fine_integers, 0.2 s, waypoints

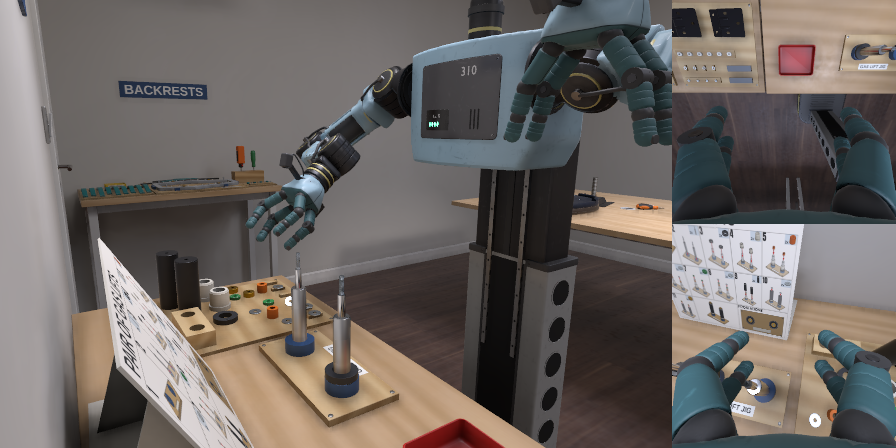R 452 -119 227, 78 18 -60, 22 -98 -1, 70, tips 19 -43 131, 19 43 131, -19 43 131, -19 -43 131. L 321 371 412, 0 0 -100, 0 -100 0, 112, tips 19 66 131, 19 -66 131, -19 -66 131, -19 66 131. Base. Camera 758 632 416, -50 -84 -21, -86 51 0
45154,-11891,22682,-27093,-2900,-13429,7033,1854,-4343,13074,1857,4310,13140,-1857,4317,13143,-1857,-4314,13090,32062,37116,41235,31403,-12,-26,11170,1857,6606,13106,1857,-6614,13102,-1857,-6614,13101,-1857,6606,13105,0,0,0

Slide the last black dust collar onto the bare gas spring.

46911,-17284,18441,-27863,-856,-13936,7004,1854,-4324,13074,1857,4319,13139,-1857,4351,13142,-1857,-4322,13082,32067,37107,41212,31401,-14,-32,11170,1857,6606,13106,1857,-6614,13102,-1857,-6614,13101,-1857,6606,13105,-12,-23,-1
